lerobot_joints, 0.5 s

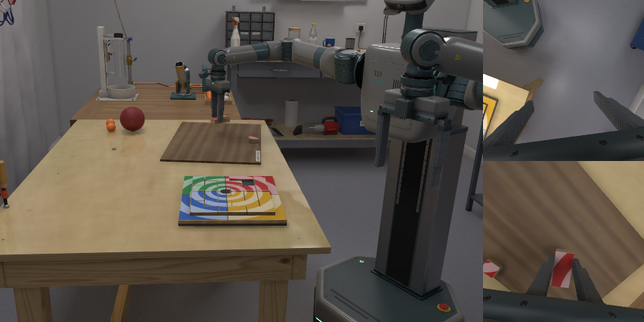R joints 81 105 -86 96 -89 86 -8, 323 -749 85, -1 -1 -100, -2 -100 1, 38. L joints 110 58 -94 91 101 -102 34, 602 425 259, 0 0 -100, 0 100 0, 128. Torso joints 600. Base. Camera 1484 1032 620, -56 -76 -33, -81 58 2
{"right_j1.pos": 81.1, "right_j2.pos": 104.6, "right_j3.pos": -85.6, "right_j4.pos": 96.0, "right_j5.pos": -89.1, "right_j6.pos": 85.6, "right_j7.pos": -7.6, "right_grip.pos": 30, "left_j1.pos": 109.7, "left_j2.pos": 57.7, "left_j3.pos": -93.9, "left_j4.pos": 91.3, "left_j5.pos": 100.9, "left_j6.pos": -102.5, "left_j7.pos": 34.5, "left_grip.pos": 100, "t1.pos": 600.5, "forward.pos": 0.0, "left.pos": 0.0, "turn_left.pos": 0.0}

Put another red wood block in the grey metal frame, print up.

{"right_j1.pos": 82.3, "right_j2.pos": 95.7, "right_j3.pos": -84.6, "right_j4.pos": 113.6, "right_j5.pos": -90.0, "right_j6.pos": 87.8, "right_j7.pos": -19.8, "right_grip.pos": 20, "left_j1.pos": 109.7, "left_j2.pos": 57.7, "left_j3.pos": -93.9, "left_j4.pos": 91.3, "left_j5.pos": 100.9, "left_j6.pos": -102.6, "left_j7.pos": 34.5, "left_grip.pos": 100, "t1.pos": 599.9, "forward.pos": 0.0, "left.pos": 0.0, "turn_left.pos": 0.0}
